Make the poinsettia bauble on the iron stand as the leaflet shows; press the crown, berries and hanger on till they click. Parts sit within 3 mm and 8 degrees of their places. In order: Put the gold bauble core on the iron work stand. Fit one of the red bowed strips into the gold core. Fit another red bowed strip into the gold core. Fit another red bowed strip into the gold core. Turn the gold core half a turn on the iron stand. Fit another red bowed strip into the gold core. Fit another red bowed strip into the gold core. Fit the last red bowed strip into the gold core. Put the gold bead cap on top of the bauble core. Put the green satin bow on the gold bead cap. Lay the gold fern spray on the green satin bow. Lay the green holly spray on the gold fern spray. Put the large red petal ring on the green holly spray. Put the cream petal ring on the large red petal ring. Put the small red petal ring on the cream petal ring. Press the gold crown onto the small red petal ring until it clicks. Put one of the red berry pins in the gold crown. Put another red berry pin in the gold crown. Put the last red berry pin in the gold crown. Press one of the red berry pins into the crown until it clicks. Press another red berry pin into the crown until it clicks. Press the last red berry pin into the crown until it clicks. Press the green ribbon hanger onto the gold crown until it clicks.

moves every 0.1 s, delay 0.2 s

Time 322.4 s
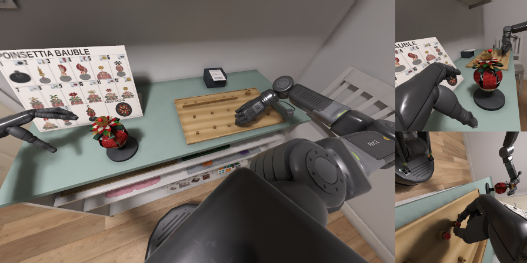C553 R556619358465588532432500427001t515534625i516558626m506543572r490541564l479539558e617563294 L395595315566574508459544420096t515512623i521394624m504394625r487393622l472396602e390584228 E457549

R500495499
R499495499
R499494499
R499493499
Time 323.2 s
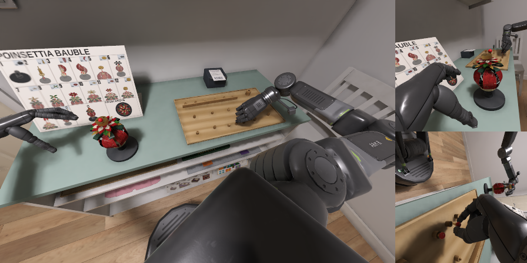C553 R556615358465588532432500427002t515534625i516558626m506544570r490541563l478540557e617563294 L395595315566574508459544420096t515512623i521394624m504394625r487393622l472396602e390584228 E457549

R500494500
hold
hold
hold
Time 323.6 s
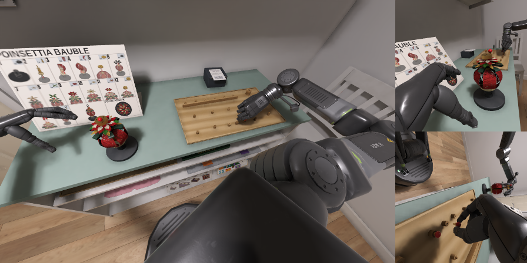C553 R557612358465588532432500427002t515534625i516558626m506544570r490541563l478540557e617563293 L396595314566574508460544420096t515512623i521394624m504394625r487393622l472396602e390584228 E457549

R495496497500499500500
R489492495500497500500
R478487493500495500500
R469483491500494500500
R460479488501494499500
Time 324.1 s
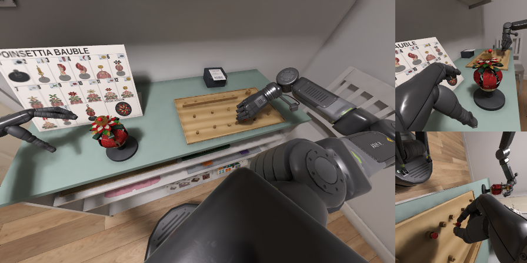C553 R555610357465588531433500426002t515534625i516558626m506544570r490541563l478540557e617563294 L396595314566574508459544420096t515512623i521394624m504394625r487393622l472396602e389584228 E457549

R454476485501493499500
R451474484501493500500
R452475485500493500500
R452475485500494500500
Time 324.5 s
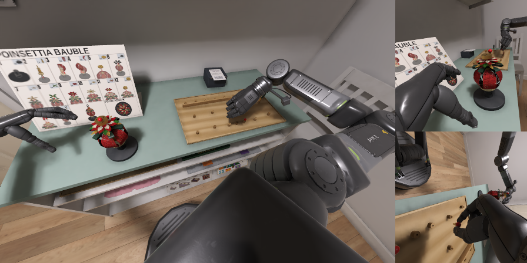C553 R539603352463588529440501420002t515534625i516558626m506544570r490541563l478540557e615560300 L396595314566574508459544420096t515512623i521394624m504394625r487393622l472396602e390584228 E457549

R451476484501494500500 L500499499
R451476484501493500500
R451476484501493500500
R451476485501494501500
